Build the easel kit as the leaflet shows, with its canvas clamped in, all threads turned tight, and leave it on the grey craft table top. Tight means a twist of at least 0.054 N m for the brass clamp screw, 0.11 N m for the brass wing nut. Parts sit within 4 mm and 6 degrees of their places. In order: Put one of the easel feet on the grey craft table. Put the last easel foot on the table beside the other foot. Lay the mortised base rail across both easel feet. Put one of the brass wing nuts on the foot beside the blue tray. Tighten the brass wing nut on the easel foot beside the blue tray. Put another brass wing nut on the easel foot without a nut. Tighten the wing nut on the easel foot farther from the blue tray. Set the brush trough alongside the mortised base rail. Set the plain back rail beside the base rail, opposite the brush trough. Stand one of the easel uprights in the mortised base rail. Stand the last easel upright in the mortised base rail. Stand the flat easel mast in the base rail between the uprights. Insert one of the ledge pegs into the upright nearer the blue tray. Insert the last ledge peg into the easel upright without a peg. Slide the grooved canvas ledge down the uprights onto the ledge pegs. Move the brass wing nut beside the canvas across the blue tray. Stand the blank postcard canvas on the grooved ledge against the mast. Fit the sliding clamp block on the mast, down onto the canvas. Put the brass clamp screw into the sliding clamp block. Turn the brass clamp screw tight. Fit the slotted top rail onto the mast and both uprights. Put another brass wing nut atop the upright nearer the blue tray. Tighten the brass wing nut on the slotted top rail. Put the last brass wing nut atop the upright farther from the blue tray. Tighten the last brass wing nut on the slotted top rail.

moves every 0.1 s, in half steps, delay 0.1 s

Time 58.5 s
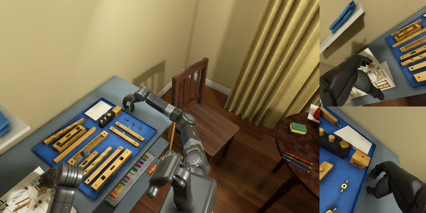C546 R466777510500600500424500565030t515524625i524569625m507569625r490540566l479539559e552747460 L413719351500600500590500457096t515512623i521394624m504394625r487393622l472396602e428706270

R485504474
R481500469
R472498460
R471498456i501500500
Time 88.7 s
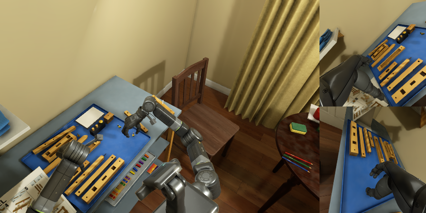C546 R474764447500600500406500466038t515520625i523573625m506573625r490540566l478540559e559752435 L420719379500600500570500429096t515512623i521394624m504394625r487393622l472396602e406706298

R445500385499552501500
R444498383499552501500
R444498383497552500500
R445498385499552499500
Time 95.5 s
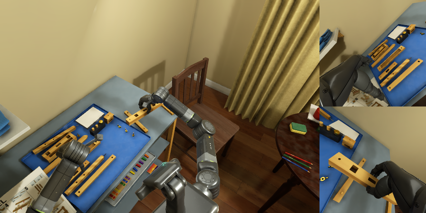C546 R494757494501600499431501572030t516525625i523570625m506570625r490542556l478542551e573737438 L420719379500600500570500429096t515512623i521394624m504394625r487393622l472396602e406706298

R529508562503504500500
R514514534
R506512511
R501508499
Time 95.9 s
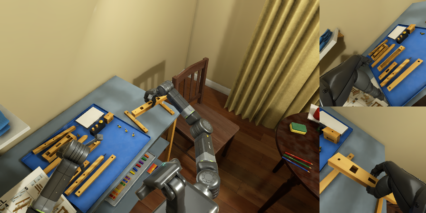C546 R501759508500600499433501574030t515525625i523570625m506570625r490543556l478542551e569736439 L420720379500600500570500429096t515512623i521394624m504394625r487393622l472396602e406706298

hold
hold
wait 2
R499494496
R497494494
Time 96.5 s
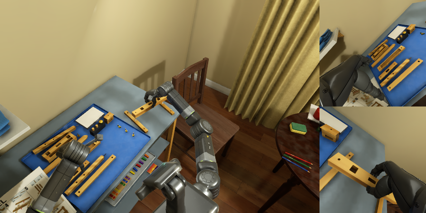C546 R501760508501600500433500574030t515525625i523570625m506570625r490543556l478542551e570736439 L420719379500600500570500429096t515512623i521394624m504394625r487393622l472396602e406706298

R497494494
hold
hold
R500504497
R500512497499498501500
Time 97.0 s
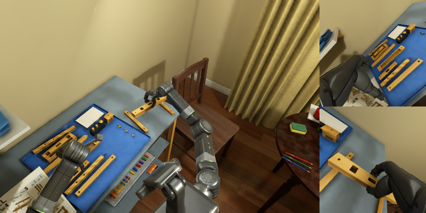C546 R500760508501600500433500574030t515525625i523570625m506570625r490543556l478542551e570736439 L420719379500600500570500429096t515512623i521394624m504394625r487393622l472396602e406706298

R500514497
R501510499
R503504497
R501500496
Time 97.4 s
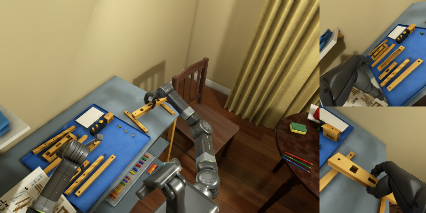C546 R500763508500600499432501574030t515525625i523570625m506570625r490543556l478542551e570738438 L420719379500600500570500429096t515512623i521394624m504394625r487393622l472396602e406706298

hold
hold
hold
R500502497
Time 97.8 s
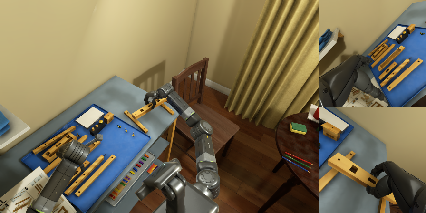C546 R500764508500600499432501574030t515525625i523570625m506570625r490543556l478542551e570738438 L420719379500600500570500429096t515512623i521394624m504394625r487393622l472396602e406706298

R500508497
R500518497
R500524497501500499500
R500528497
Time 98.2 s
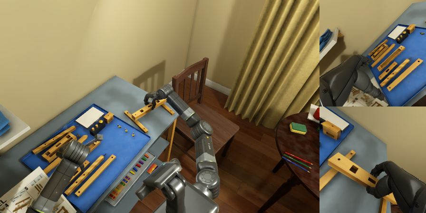C546 R500766508500600499432501574030t515525625i523570625m506570625r490543556l478542551e571739438 L420719379500600500570500429096t515512623i521394624m504394625r487393622l472396602e406706298

R500526497
R501518499
R501510499
hold
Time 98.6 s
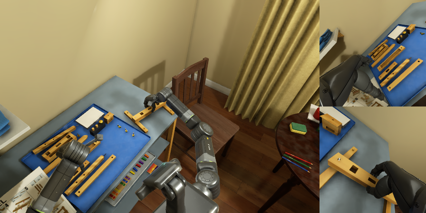C546 R500772508501600500432501574030t515525625i523570625m506570625r490543556l478542551e571741438 L420719379500600500570500429096t515512623i521394624m504394625r487393622l472396602e406706298

hold
hold
hold
R500498497
hold
R499500499
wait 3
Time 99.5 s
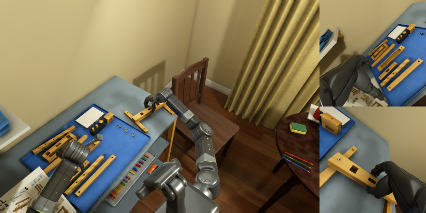C546 R500772508501600500432501574030t515525625i523570625m506570625r490543556l478542551e571742438 L420719379500600500570500429096t515512623i521394624m504394625r487393622l472396602e406706298

R500500497t501517496i499492499m500492498
Rt500501500i500500501m500499500
Rt500499500i500501500m500501500
Rt500499500i500502500m500502500
Rt500499499i500502499
Rt500498500i500503500m500503500
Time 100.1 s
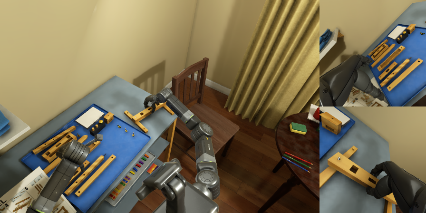C546 R500773508501600500432501574035t515522625i523572626m506572626r490543556l478542551e571742438 L420720379500600500570500429096t515512623i521394624m504394625r487393622l472396602e406706298

Rt500492500i500507500m500506500r500498503l500499503
Rt500494500i500505500r500497504
Ri500502500m500503500r500498506l501498506
Rl500499504
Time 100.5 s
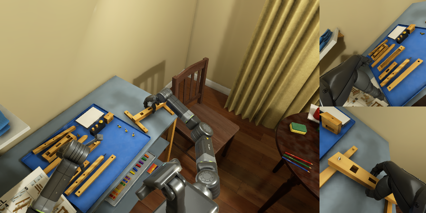C546 R500773508501600500432501574046t515516625i523578626m506577626r490541559l478541553e571742438 L420719379500600500570500429096t515512623i521394624m504394625r487393622l472396602e406706298

R500494497t500501500l500500503
R500490497r500500502l500500502
R501474496r500500502
R504452493r500500502
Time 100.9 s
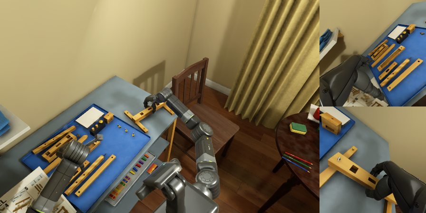C546 R500772508501600500432501574046t515516624i523577626m506578626r490540563l478540558e571742438 L420719379500600500570500429096t515512623i521394624m504394625r487393622l472396602e406706298

R513430484r500500502l501500501
R525420471l501500501e527470501
R532428464
R532450467
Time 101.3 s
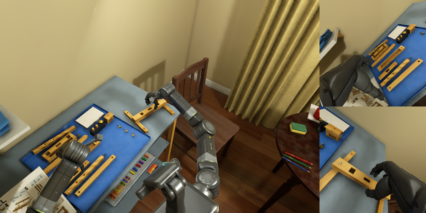C546 R504759505501600500432500574046t515517624i523577626m506578626r490540566l479539559e574737438 L420720379500600500570500429096t515512623i521394624m504394625r487393622l472396602e406706298

R521472476
hold
hold
R500496497500498500500
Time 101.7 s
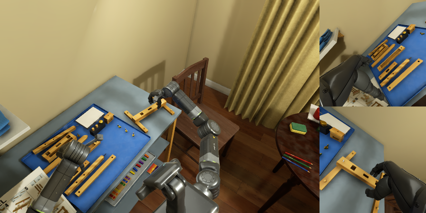C546 R508754501501600500432501574046t515517624i523577626m506578626r490540566l479539559e579735437 L420719379500600500570500429096t515512623i521394624m504394625r487393622l472396602e406706298

hold
hold
hold
hold
B501498499
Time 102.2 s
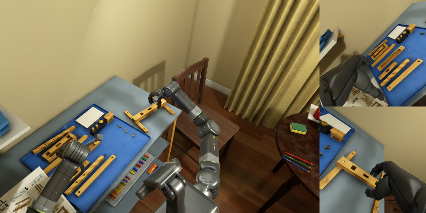C546 R508754501501600500432500573046t515517624i523577626m506578626r490540566l479539559e579735437 L421719379500600500570500429096t515512623i521394624m504394625r487393622l472396602e406706298

B504492496
B508483491
B513474486
B517465481
